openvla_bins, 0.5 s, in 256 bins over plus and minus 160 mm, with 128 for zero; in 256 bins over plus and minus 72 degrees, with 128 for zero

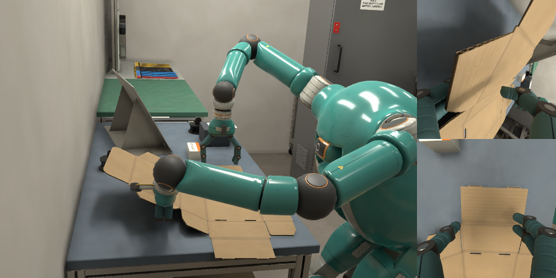R 38 69 1457, -5 95 31, 99 0 17, 92, tips 0 -55 146, 12 54 147, -12 55 147. L -120 155 1116, -16 36 92, -1 -93 37, 43, tips 0 30 129, 12 -29 131, -12 -29 131. Base. Camera 566, 5 -95 -31

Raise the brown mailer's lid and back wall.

135 162 143 128 136 131 187 128 128 128 128 128 128 128 128 128 128 120 129 130 131 135 86 128 128 128 128 128 128 128 128 128 128 128 128
